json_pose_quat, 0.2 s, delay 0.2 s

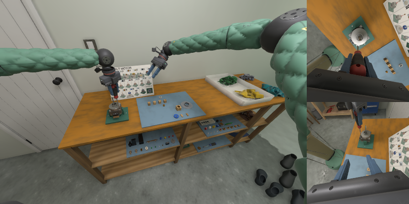R 819 75 1162, -46 55 -70, 77 64 0, 50. L 681 297 1098, 0 0 -100, 86 -52 0, 33. Camera 151 10 1461, 78 6 -63, 7 -100 0
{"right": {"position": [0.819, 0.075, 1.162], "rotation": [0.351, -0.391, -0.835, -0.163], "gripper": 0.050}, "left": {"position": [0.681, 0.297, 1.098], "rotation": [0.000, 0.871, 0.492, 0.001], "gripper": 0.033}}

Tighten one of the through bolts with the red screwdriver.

{"right": {"position": [0.819, 0.075, 1.161], "rotation": [0.350, -0.392, -0.835, -0.164]}, "left": {"position": [0.681, 0.297, 1.095], "rotation": [0.001, 0.996, 0.092, 0.001], "gripper": 0.018}}
